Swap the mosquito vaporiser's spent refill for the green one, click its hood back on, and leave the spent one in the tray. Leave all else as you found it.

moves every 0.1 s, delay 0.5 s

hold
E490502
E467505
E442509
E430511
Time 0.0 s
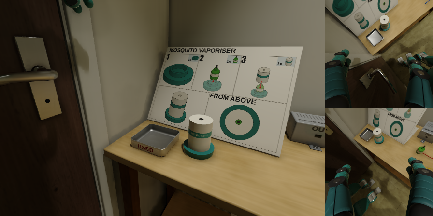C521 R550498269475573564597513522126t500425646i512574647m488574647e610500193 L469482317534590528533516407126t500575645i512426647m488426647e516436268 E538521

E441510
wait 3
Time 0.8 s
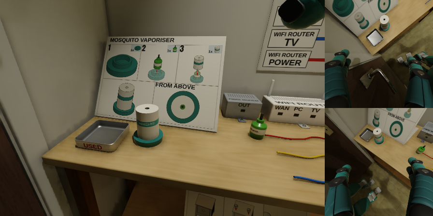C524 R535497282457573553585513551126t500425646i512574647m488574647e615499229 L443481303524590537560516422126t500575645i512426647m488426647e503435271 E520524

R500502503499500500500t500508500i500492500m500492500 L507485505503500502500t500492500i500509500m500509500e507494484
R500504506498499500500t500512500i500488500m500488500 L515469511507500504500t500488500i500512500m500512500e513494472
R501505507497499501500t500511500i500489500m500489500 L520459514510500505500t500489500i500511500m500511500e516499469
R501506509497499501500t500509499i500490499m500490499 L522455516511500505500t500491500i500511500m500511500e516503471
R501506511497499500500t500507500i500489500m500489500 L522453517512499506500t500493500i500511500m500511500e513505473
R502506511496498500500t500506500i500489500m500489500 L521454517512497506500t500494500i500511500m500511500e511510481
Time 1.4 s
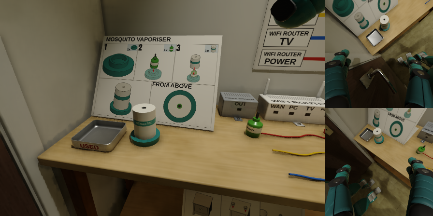C524 R534497283457574552585514551126t500427646i512572647m488572647e615499229 L444479304522590538560518422126t500573646i512428647m488428647e504433268 E520524

R502506511496498500500t500506500i500488500m500488500 L520455518513496506500t500494500i500511500m500511500e509525501
R502507512497499500500t500507500i500490500m500490500 L520458518513496507500t500494500i500504500m500504500e505536519
R502506514497499500500t500507500i500496500m500496500 L518462518514494507500t500493500i500504500m500504500e502536522
R503507514496499501500t500508500i500497500m500497500 L516466518515492507500t500492500i500504500m500504500e501533519
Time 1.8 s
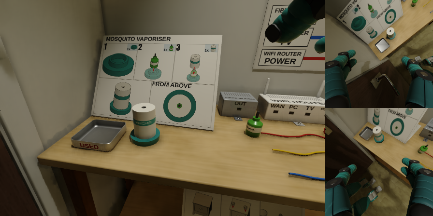C524 R534500287455576548584517552098t500441646i512556647m488556647e614500231 L452459311514584552559535427099t500560646i512444647m488444647e510434256 E520524

R503505513496498500500t500501500 L513470516515491507500t500501500i500502500m500502500e499530516
R503504513497498500500t500509500i500489499m500489499 L510475514515490507500t500490499i500512499m500512499e498529514
R502505514497499500500t500503500i500499500m500499500 L506483513514489507500t500497500i500501500m500501500e497532513
R502506513497499499500t500504500 L505491512514489506500t500497500e496536512
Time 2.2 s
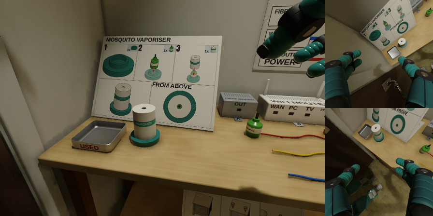C524 R535503292454578542583520553079t500448646i512545647m488545647e612500232 L460440319501573569559555441083t500552646i512452647m488452647e513447260 E520524

R502503514498499499500 L502495510514488505500i500496500m500496500e495538510
R501505514497499499500 L500502509513488505500e494542509
R500505514497499499500 L498510507513488505500t500499500e491547508
R499504514498499499500 L496515506513487505500e486552510
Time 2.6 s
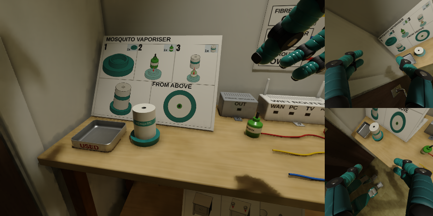C524 R537505298453580537581523554066t500456646i512539646m488539646e611500235 L465428325482556581559572464067t500545646i512460647m488460647e512460266 E520524

R498504515499499498500 L495523505513486504500e478558511
R497505516499499498500 L494531503513486503500e470564510
R494504518500500498500 L493540502513487502500e460568508
R491506518500500498500 L492550501512488501500e449570505
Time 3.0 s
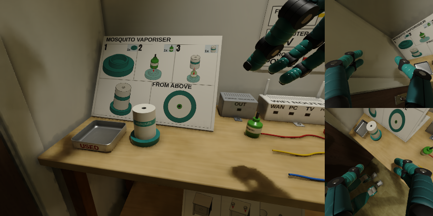C524 R537508304453582532580524554069t500456646i512543647m488543647e608499239 L464428329463536586558581491072t500546646i512456647m488456647e509478270 E520524

R489506518500500497500 L494555500510490500500e451565493
R488506517500500497500 L495556499509493498500e460556477
R486507515501500497500 L498557497508495497500e467548468
R484507514501500497500 L500556496506497495500e470540465
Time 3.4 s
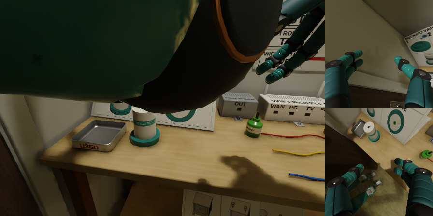C524 R536510311455584530580523555069t500456646i512543647m488543647e604497244 L462441330444517581552583519072t500545646i512456647m488456647e497506274 E520524

R483508514501501497500 L502556497505500494500e473533465
R482507514502501497500 L504555497505502493500e474529464
R480510513502500497500 L506555496503504491500e475524464
R479508514502500498500 L508553496503506490500e475519465
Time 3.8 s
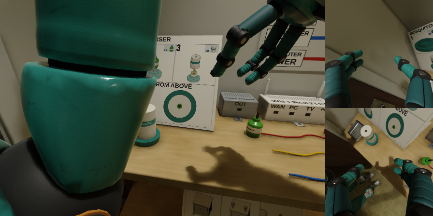C524 R530512318459586530581520555069t500456646i512543647m488543647e598496250 L460465330436506576551578537072t500545646i512456647m488456647e478531266 E520524

R478508513502501498500 L511553496503508489500e474516465
R477511512502501497500 L513554496502509488500e470514472
R475509513503501497500 L515550497501511486500e470511475
R475511513503501497500 L516549498501512486500e473508473
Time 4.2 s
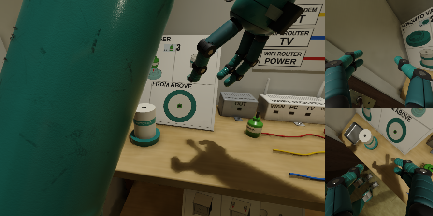C524 R522516324463587532582515555069t500456646i512543647m488543647e591495256 L462489329438507578559569541072t500545646i512456647m488456647e466544250 E520524

R476510512503501497500 L517545497501513486500e475506474
R477509510502501498500 L518542497500513486500e475504478
R477510509502501498500 L518538498500513486500e476503482
R477509510503501498500 L518535499500513486500e476502485
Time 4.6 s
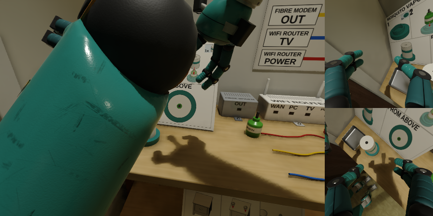C524 R512520330466588535583510554069t500456646i512543647m488543647e582495261 L468512327452514587576556533072t500545646i512456647m488456647e453551237 E520524

R478510509502501498500 L518534499499514486500
R479507508502501498500 L517530500500514487500
R482507507502501498500 L515526500500512488500
R485506506 L514522500499511490500
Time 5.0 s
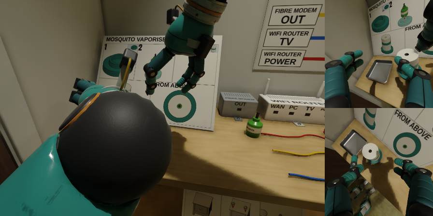C524 R502525335470588538584505554069t500456646i512543647m488543647e572494264 L477531327473520594591538517072t500545646i512456647m488456647e442553227 E520524

R491504504501500499500 L509513500499507494500
hold
R500500500
hold
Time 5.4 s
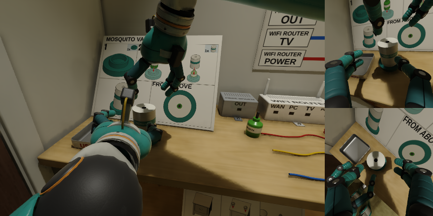C524 R493528339474587541585501552069t500456646i512543647m488543647e563493267 L485544327497524597598520498072t500545646i512456647m488456647e433553223 E520524

hold
hold
hold
R499507502500499500500t500502500i500499500m500499500 L503506512500499500500e503501511
R498515504500498500500t500509499i500493500m500493500 L505511522500498500500e508501519
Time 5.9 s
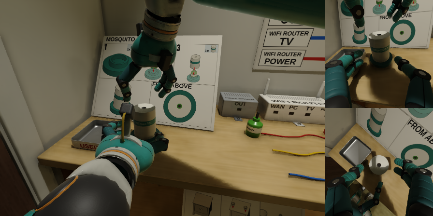C524 R490529340475587542585500552069t500456646i512543647m488543647e560493267 L488548327504524597599514492072t500545646i512456647m488456647e430553222 E520524

R497521504500497500500t500504500i500497500m500497500 L504511525500497500500e510501519
R498522503t500512498i500490499m500490499 L502509522t500497499i500504500m500504500
R499519501500498501500t500505500i500495500m500495500 L501508517500498500500t500496499i500505500m500505500
R499513501t500505500i500495500m500495500 L500505511t500495500i500505500m500505500
R500509500t500499500i500495500m500500501 L501502505t500499500i500501500m500501500
Rt500499500i500499500 L500501502t500490499i500508499m500508499
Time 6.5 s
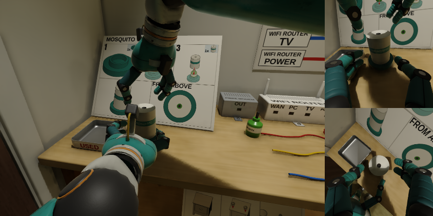C524 R490534341474587541584500554061t500461646i512540647m488540647e559495267 L489551333502524597599514494072t500545646i512456647m488456647e433553228 E520524

Rt500515497i500490498m500488498 Lt500498500i500503500m500503500
Rt500529491i500480495m500477494 L500500500t500489498i500508499m500508499
Rt500538485i500472492m500470491 L500503500t500501500i500500501m500499500
L500506500
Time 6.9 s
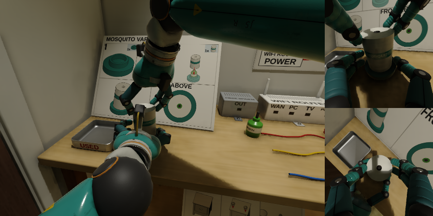C524 R489540342472587540583501556053t500465645i512534647m488536647e558498266 L489553339500524597599514497063t500541645i512460647m488460647e435553232 E520524

Rt500537485m500470491 Lm500497501
Lt500500501
R501497500i500472492 L499502500m500498501
R501493500500500500500 Li500501499
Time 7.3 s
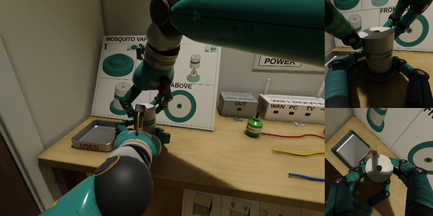C524 R489541342472587540583500556050t500466645i512532646m488535647e558498266 L489554340500524597599514496055t500537645i512463646m488466646e435553232 E520524

R500488501 Lm500498500
R500488500
R500492500
hold
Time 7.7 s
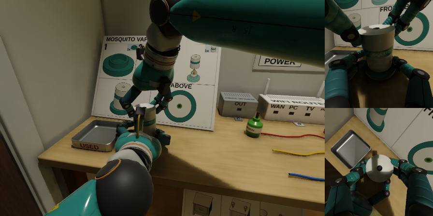C524 R489541342472587540583500556049t500467645i512532646m488535647e558498266 L489555340500524597599514496058t500538645i512462647m488464647e435553232 E520524

hold
hold
hold
R500482500
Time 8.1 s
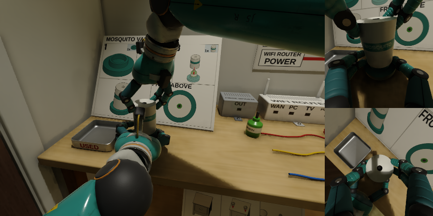C524 R489537341472587540583500556049t500467645i512532646m488535647e559496266 L489555340500524597599514496058t500538646i512463646m488463647e435553232 E520524

R501465500
R509459497500504500500e507484504 Lt500500499
R518465492500509500500 L500501500498499500500
R532480487500510500500 L500497500493499499500m500500499
R543495483500509500500 L500493499488499499500t500496500i500504500m500504500
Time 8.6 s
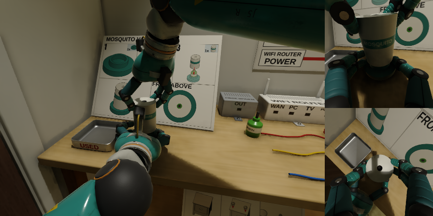C524 R489534341472587540583500556049t500467645i512532646m488535647e559494267 L489555340500524597599514496058t500538646i512463646m488463647e435553232 E520524

R548505480499508500500 L501491500488499499500t500487498i500510499m500510499
R547508480499508500500e539515481 L502491500489500498500t500473493i500520496m500521496e508498512
R547511480499507500500e537516478 L500493500489500498500t500500501i500500501m500501500
R546512480500506500500e537514476 L500494501490500499500
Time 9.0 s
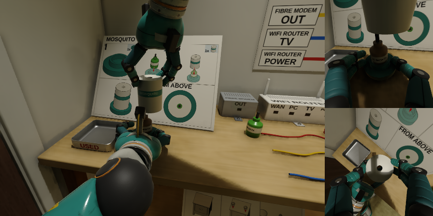C524 R497519338476587544588500548049t500467645i512532646m488535647e567490267 L489554340500528596599513497058t500538645i512463646m488463647e437553232 E520524

R547513481500506499500e536512474 L500495502491499499500t500512503i500493502m500491502
R547512481499506500500 L501495501491499499500t500506501i500497500m500496501
R546511481499506500500 L501494501491499499500t500502500
R545512481500506500500 L501495501491500499500
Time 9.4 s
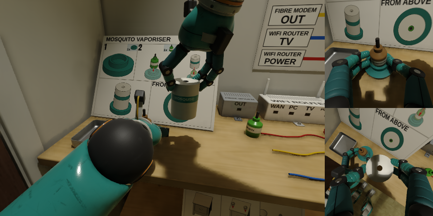C524 R518522330482587546593500537049t500467645i512532646m488535647e584496259 L489551339500545589599510495033t500524643i512473645m488475645e440552237 E520524

R543511482500506500500 L500496501491500498500t500499500
R540509483499506500500 L500496502491499499500
R533506487499505500500e518503475 L500497502492499499500
R526505490500504500500 L500498501493499499500
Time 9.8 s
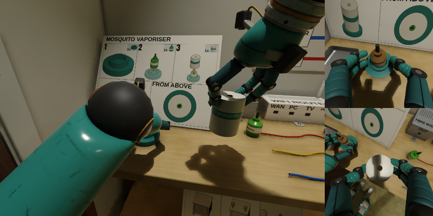C524 R539528321486587547596500528049t500467645i512532646m488535647e600500246 L489549340500557583600508495051t500535646i512467647m488467647e445551242 E520524

R516503493 L500498501491499499500
R508502496499501499500 L500497502488499498500
R503501499 L500497503485499498500
L500499502484500498500
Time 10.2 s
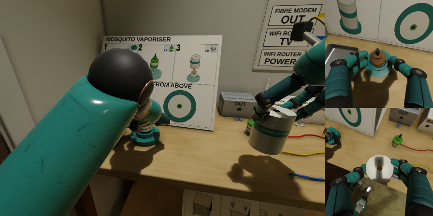C524 R556531314490587548598500520049t500467645i512532646m488535647e611502233 L489548340501567575600505495050t500534646i512467647m488467647e450550247 E520524

L501500501490500499500
hold
hold
hold
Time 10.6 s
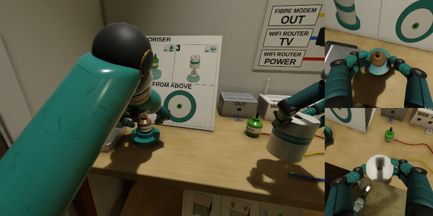C524 R561533312492587548598500517049t500467645i512532646m488535647e613502230 L489547341501579562600502496050t500534646i512467647m488467647e456546254 E520524

hold
hold
hold
L498504502t500491500i500508500m500509500
L497507504t500487500i500512500m500512500
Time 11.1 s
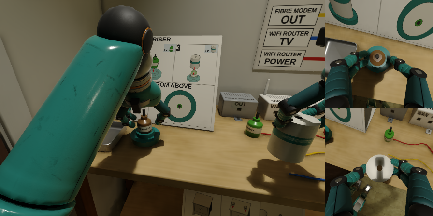C524 R561533312492587548598500517049t500467645i512532646m488535647e613502230 L490547341502584555600500496050t500534646i512467647m488467647e459544257 E520524

L498506503t500487500i500512500m500512500
Lt500495498i500503499m500503499
Lt500484493i500510496m500512496
Lt500471486i500519492m500522491
Lt500466482i500525490m500527489
Lt500467483
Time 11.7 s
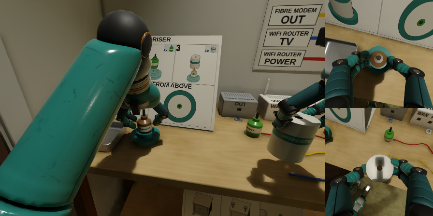C524 R561533312492587548598500517049t500467645i512532646m488535647e613502230 L489549342502584555600500496033t500525646i512475647m488475647e458545257 E520524

Lm500528489
L500498500
L500490500e500497508
L497481500
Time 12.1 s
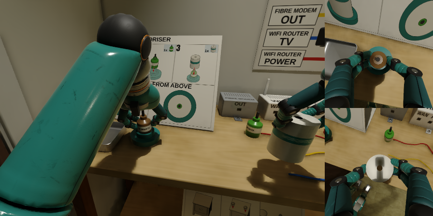C524 R561533312492587548598500517049t500467645i512532646m488535647e613502230 L489549342502584555600500496029t500523645i512477645m488476646e458545257 E520524

L482482499500499500500
L465488498500498500500
L455495499500498500500
L454498500e476505499
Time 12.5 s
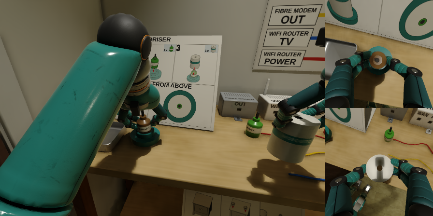C524 R561533312492587548598500517049t500467645i512532646m488535647e613502230 L489548342502584555600501496028t500522644i512478645m488476646e458544258 E520524

L458500501500498500500e476504500
L464501502
L472503503
L480504503500499500500
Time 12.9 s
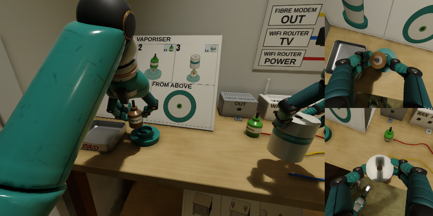C524 R561532312492587548598500517049t500467645i512532646m488535647e613502230 L479542341501584555600500497028t500522644i512478645m488476646e453545259 E520524

L489503502
Rt500536486i500472491
hold
hold
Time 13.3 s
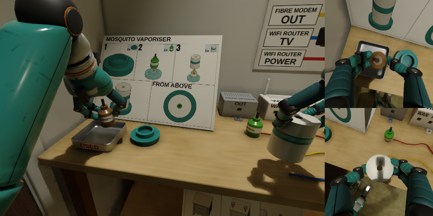C524 R561532312492587548598500517049t500467645i512532646m488535647e613502230 L461542342500584555600500499028t500522644i512478645m488476646e444547259 E520524

hold
hold
hold
L500512500
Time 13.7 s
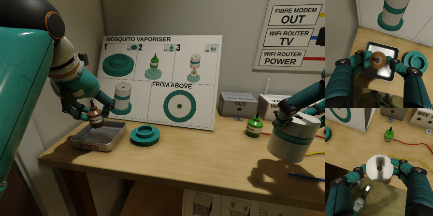C524 R561532312492587548598500517049t500467645i512532646m488535647e613502230 L457543343500584555600500500028t500522644i512478645m488476646e443547259 E520524

L500522499
R500500500 L500522499
L500515500
L500509499
hold
L500500500
hold
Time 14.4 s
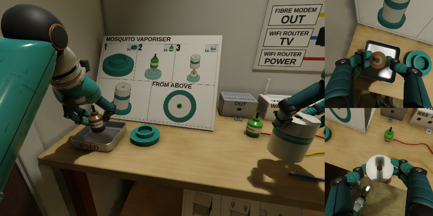C524 R561532312492587548598500517049t500467645i512532646m488535647e613502230 L457549343500584555600500500028t500522644i512478645m488476646e442548254 E520524

Lt500475490i500519494m500522492
Lt500491497i500507498m500508498
Lt500501500i500499500m500499500
Lt500502500i500498500m500498500
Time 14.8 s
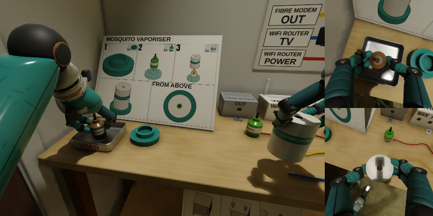C524 R561532312492587548598500517049t500467645i512532646m488535647e613502230 L457552342500584555600500500028t500522644i512478645m488476646e442549252 E520524

Lt500503500i500497500m500497500
Li500497500m500497500
Lt500502500
Lt500502500
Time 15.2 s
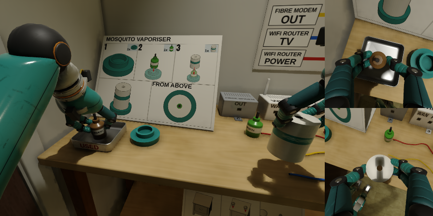C524 R561532312492587548598500517049t500467645i512532646m488535647e613502230 L457552343500584555600500500030t500523645i512477646m488476646e442549253 E520524

L500498500t500505500i500496500m500497500
L500486498t500508500i500493500m500494500
L501473496t500507501i500493501e500494516
L505468498500504500500
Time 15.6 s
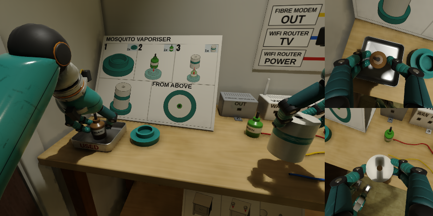C524 R561532312492587548598500517049t500467645i512532646m488535647e613502230 L457552343500584555600500500036t500527645i512474646m488472646e442549253 E520524

L511470500499508500500m500498500
L526479503499512500500t500501500
L542488506499515500500
L550494506499514500500
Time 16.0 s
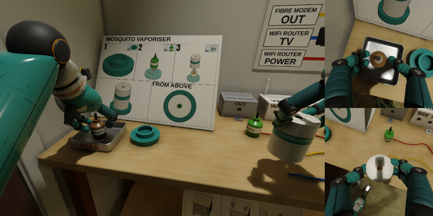C524 R561532312492587548598500517049t500467645i512532646m488535647e613502230 L457548342500584555600500500047t500533645i512469646m488468646e442548256 E520524

L551496505499512500500
L552498504500511500500e520491509
L552498503500510500500e520490508
L552499503500509500500e522490507
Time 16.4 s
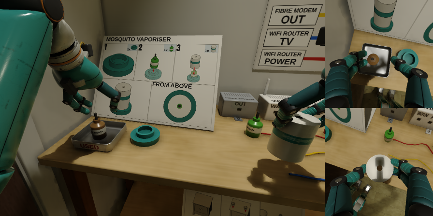C524 R561532312492587548598500517049t500467645i512532646m488535647e613502230 L466537342507584554599500486053t500536646i512466647m488466646e447544264 E520524

L553499503500509499500e523489507
L552501502499509499500
L552500502500509500500
L552500502500509500500
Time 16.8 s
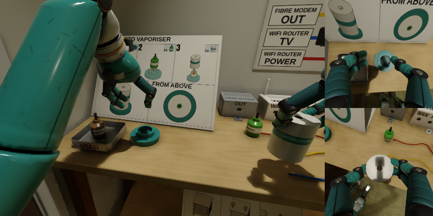C524 R561532312492587548598500517049t500467645i512532646m488535647e613502230 L489536344516585551595501469053t500536645i512466647m488466646e456540269 E520524

L552500501500509499500
L552501500500509499500
L552501501500510500500
L551501501500511500500
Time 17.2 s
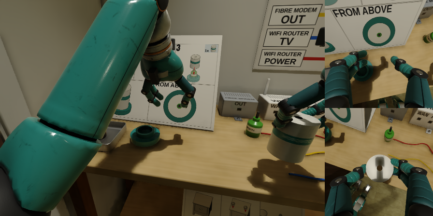C524 R561532312492587548598500517049t500467645i512532646m488535647e613502230 L512535346523585547590501456053t500536645i512466647m488466646e466534272 E520524

L550501500500511499500
L545501499500511499500
L538501498500511499500
L528501498499513499500
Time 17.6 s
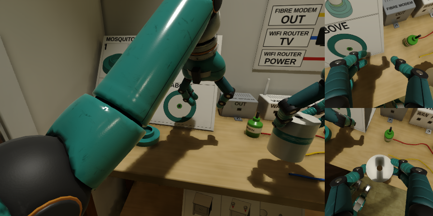C524 R561532312492587548598500517049t500467645i512532646m488535647e613502230 L535536346529585543583501444053t500536645i512466647m488466646e477526275 E520524

L518501497499513500500
L509500498500508500500
hold
Rt500536487m500469490 L500500500500501499500
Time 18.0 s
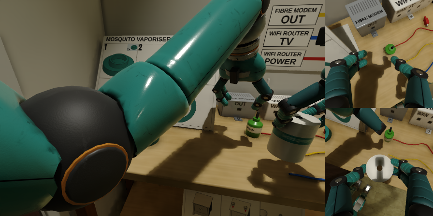C524 R561532312492587548598500517049t500467645i512532646m488535647e613502230 L556536346535586538572501431053t500536645i512466647m488466646e486516278 E520524

hold
hold
hold
hold
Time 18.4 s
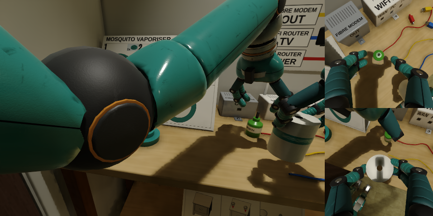C524 R561532312492587548598500517049t500467645i512532646m488535647e613502230 L563537345540586532562500421053t500536645i512466647m488466646e487513279 E520524

L504513504t500497500i500502500m500502500
L507526507t500492499i500507499m500506500
L506531505t500496499i500503499m500503500
L504528503t500490498i500509499m500508499
L502523501t500495500i500506500m500506500
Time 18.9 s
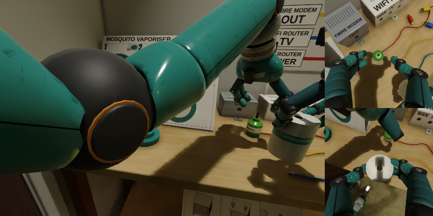C524 R561532312492587548598500517049t500467645i512532646m488535647e613502230 L563537345541586531561500421053t500536645i512466647m488466646e487513279 E520524

L501516500t500490501i500511500m500511500
L500509500t500494499i500505499m500505499
Lt500483494i500512496m500514496
Lt500472487i500519493m500522492
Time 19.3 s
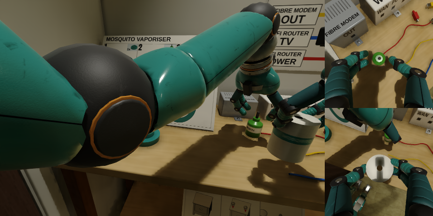C524 R561532312492587548598500517049t500467645i512532646m488535647e613502230 L565547347540586531561500421044t500530645i512470646m488469646e487513279 E520524

Lt500470485i500522492m500524491
Li500522491m500525490
Lt500468484i500525490m500528489
hold
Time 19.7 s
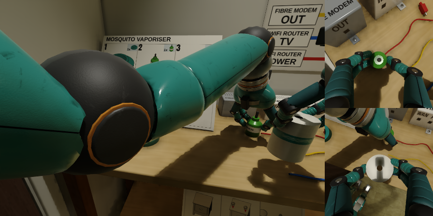C524 R561532312492587548598500517049t500467645i512532646m488535647e613502230 L566553347541586531561500421031t500524645i512477646m488475646e487513279 E520524

L500500500
L498490501500498500500
L493479503501496499500e495502503
L479474505502493498500
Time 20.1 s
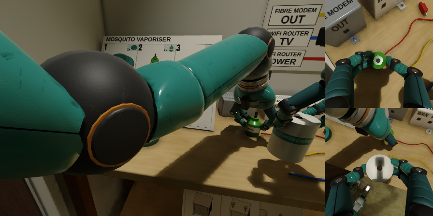C524 R561532312492587548598500517049t500467645i512532646m488535647e613502230 L566553347541586531561500421028t500522644i512478645m488476646e487513279 E520524

L463479504502492498500
L453485502502492499500
L449489501502493499500
L448493499501494499500
L448496498501494499500
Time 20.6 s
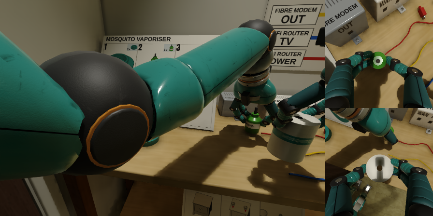C524 R561532312492587548598500517049t500467645i512532646m488535647e613502230 L563547348540585534564500424028t500522644i512478645m488476646e484516279 E520524

L448497497502494499500
L448498497502494500500
L447500496501495500500e471518491
L447501496501495499500e470517490
